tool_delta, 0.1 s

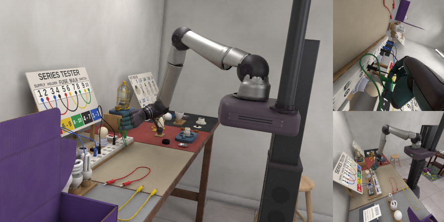R -182 405 1469, -92 38 0, -1 -3 -100, 1, tips 17 35 106, 18 57 108, 7 45 63, -10 42 56, -22 42 51. Base. Camera 506, 2 21 98, 100 -9 0

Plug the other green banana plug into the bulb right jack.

R519495514498498496499t500505498i500495497m500500500r500500500l500500500 B500500500
